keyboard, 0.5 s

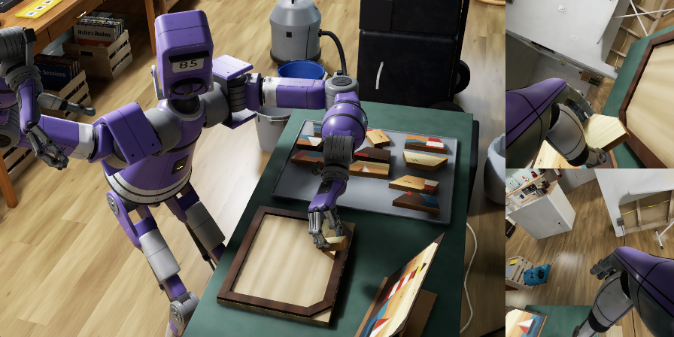R -367 648 1010, 82 57 -8, -33 35 -88, 96, tips 15 -12 123, 21 106 124, 4 106 125, -13 107 122. L 136 1013 1090, 22 81 -54, 63 30 72, 49, tips 15 -13 124, 24 -77 125, 6 -77 126, -10 -42 56. Base. Camera 1151, -3 59 81, 100 4 0

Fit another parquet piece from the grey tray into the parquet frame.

L> a7 f5 s30 q16 j13 x15
